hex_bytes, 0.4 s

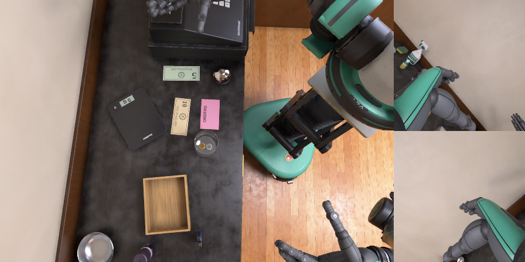R -50 470 334, -48 -1 -87, -87 3 48, 96, tips 15 -12 123, 21 106 124, 4 106 125, -13 107 122, -28 104 102. L 204 509 -94, -63 5 77, 77 0 63, 96, tips 15 12 123, 21 -106 124, 4 -106 125, -13 -107 122, -28 -104 102. Camera 1005, -1 98 18, 100 1 0

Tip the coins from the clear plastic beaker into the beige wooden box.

8EE8068168007D980B0008008008008008008008008008008008008008008008008EF7EC7F57FA8047DB000800800800800800800800800800800800800800800800
